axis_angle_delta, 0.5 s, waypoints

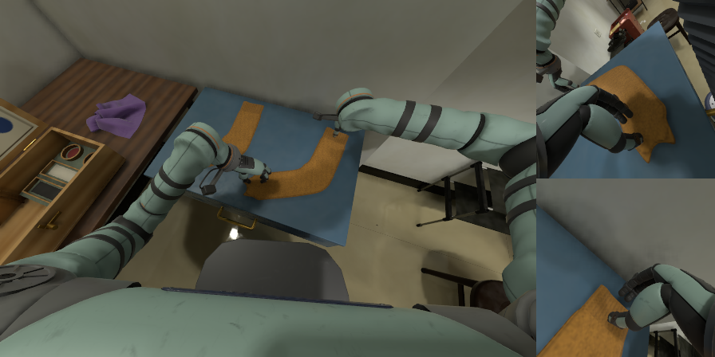R 561 -192 811, 0 0 -100, 92 -40 0, 27, tips 13 19 105, 17 59 105, 3 59 105. L 363 61 813, 0 0 -100, -20 98 0, 26, tips 13 -20 104, 18 -58 105, 4 -59 105. Base. Head 4 55. Camera 159 5 1287, 41 4 -91, 6 -100 -1

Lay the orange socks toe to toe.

right position: 0.1 0.1 -0.6; rotation: -0.07 -0.99 0.11 0.1; gripper: 2.7; thumb: 0.1 0.0 -0.1; index: 0.0 0.0 0.0; middle: 0.0 0.0 0.0
left position: -0.5 0.1 -0.8; rotation: 0.05 0.00 -1.00 1.6; thumb: 0.0 0.0 0.0; index: 0.0 0.0 0.0; middle: 0.0 0.0 0.0
base: 0.0 0.0 0.0
